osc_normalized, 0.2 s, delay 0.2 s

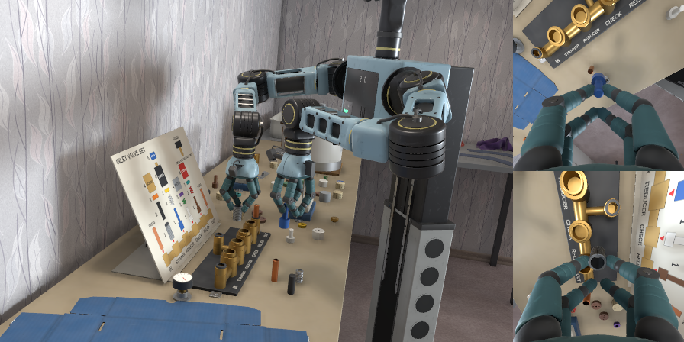R 409 -32 919, 1 -1 -100, 88 -48 1, 19, tips 19 -19 131, 19 17 131, -19 10 129, -19 -10 129. L 332 186 981, 0 0 -100, -86 -51 0, 6, tips 19 11 130, 19 -11 131, -19 -6 128, -19 5 129. Base. Camera 669 1215 1348, -23 -94 -25, -97 22 7

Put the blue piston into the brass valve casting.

[0.000, 0.000, 0.000, 0.000, 0.000, 0.000, 0.91, 0.000, -0.007, 0.000, 0.000, 0.006, 0.002, 0.000, 0.012, 0.006, 0.000, -0.009, 0.002, 0.000, 0.000, 0.000, 0.000, 0.000, 0.000, 1.00, 0.000, 0.000, 0.000, 0.000, 0.000, 0.000, 0.000, 0.000, 0.000, 0.000, 0.000, 0.000, 0.037, 0.198, 0.034]
